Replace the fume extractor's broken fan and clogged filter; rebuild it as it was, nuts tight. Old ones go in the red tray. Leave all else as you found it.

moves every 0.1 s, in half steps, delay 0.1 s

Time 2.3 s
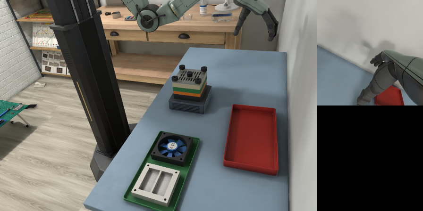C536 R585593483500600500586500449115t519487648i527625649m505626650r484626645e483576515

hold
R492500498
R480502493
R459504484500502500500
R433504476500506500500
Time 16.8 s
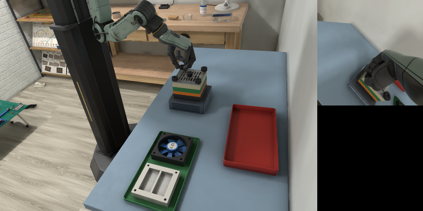C536 R511617476500600500600500492014t520539648i531573650m508573649r487550568e428590534

R499498498501434502500t499513496i499495498m500494498
R500498500501450502500t499515495i499494498m500493497
R500498500501472502500
hold
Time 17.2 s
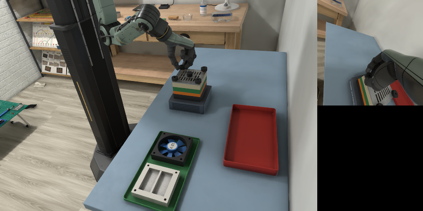C536 R512617476501600499592500540015t520539648i531573649m508573649r487552567e437590523

Rt499513496i499494498m500494497
Rt498511497i499495499m500494498
hold
hold
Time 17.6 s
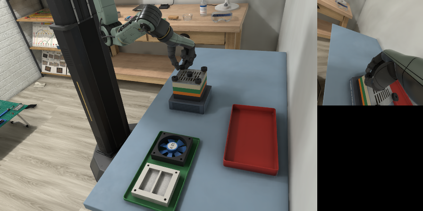C536 R512617476500600500590500544015t520539648i531573649m508573649r487552567e438590522

hold
hold
R500498500500522500500t499507498i499497499m500496498
R501498502500544500500t500502500i500499500m500499500
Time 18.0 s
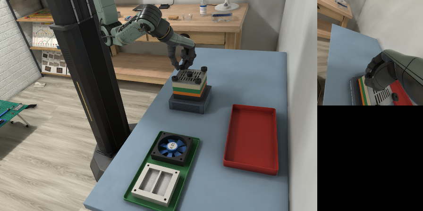C536 R512616476500600500591500542016t519539648i531573650m508573650r487552567e438590522

R499498503500562500500t501500500i500501500m500501500
R498498501500574500500t501500500
R500500500497574499500t501500500i500501500m500501500
R500500500497568499500t500499500i500501500
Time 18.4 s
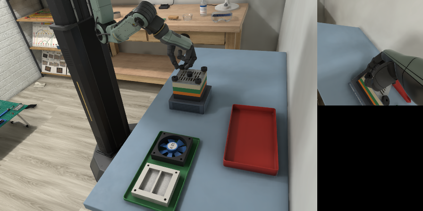C536 R512616476500600501600501494019t519537649i531575650m508576650r487552567e430590532

R498500501500564500500t500497500i500504500m500503500
R499500503500562500500t501496499i500504499m500504499
R501500502497560499500t501498500i500503500
R500500500497558499500m500502500r500498504
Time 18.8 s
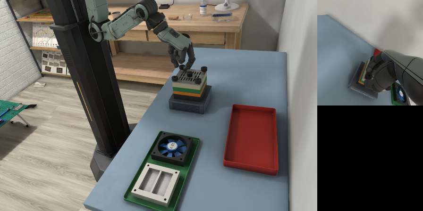C536 R512616476500600501585501448026t519533648i531578649m508579649r487552567e422589538

R498500501498556501500t500499500r500497507
R501502502500558500500t500499500i499501500r500497508
R503502501500560500500r500499507
R502500499501564502500t500502500i499497500m500497500r500500506
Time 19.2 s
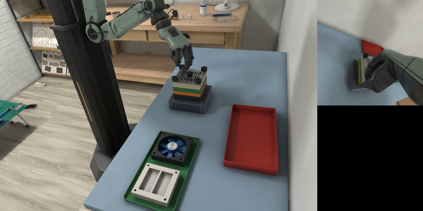C536 R512616476500600500554500416028t519532648i531580650m508580650r487548575e419589536

R502500499501570502500t500504500i500496500m500495500
R503500501499568503500i500496500m500495500
R501500502499556503500t500504500i500496500m500496500
R501500502501532502500t500503500
